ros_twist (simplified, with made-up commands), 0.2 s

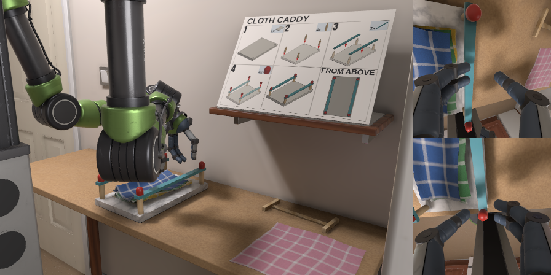R 355 24 147, 0 1 -100, -1 -100 -1, 36, tips 0 -27 145, 12 26 147, -12 26 147. L 536 21 147, 0 -36 -93, 0 -93 36, 36, tips 0 27 146, 12 -26 146, -12 -26 146. Base. Camera -353 -702 501, 79 57 -24, 59 -81 1

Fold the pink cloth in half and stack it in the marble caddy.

right_twist: {linear: {x: -0.022, y: -0.185, z: -0.018}, angular: {x: -0.14, y: 0.00, z: 0.00}}
right_gripper: {position: 0.036}
right_thumb: {thumb_x: 0.000, thumb_y: 0.000, thumb_z: 0.000}
right_index: {index_x: 0.000, index_y: 0.000, index_z: 0.000}
right_middle: {middle_x: 0.000, middle_y: 0.000, middle_z: 0.000}
left_twist: {linear: {x: -0.025, y: -0.177, z: -0.017}, angular: {x: -0.48, y: -0.01, z: -0.01}}
left_gripper: {position: 0.036}
left_thumb: {thumb_x: 0.000, thumb_y: 0.000, thumb_z: 0.000}
left_index: {index_x: 0.000, index_y: 0.000, index_z: 0.000}
left_middle: {middle_x: 0.000, middle_y: 0.000, middle_z: 0.000}
cmd_vel: {linear: {x: 0.000, y: 0.000}, angular: {z: 0.00}}
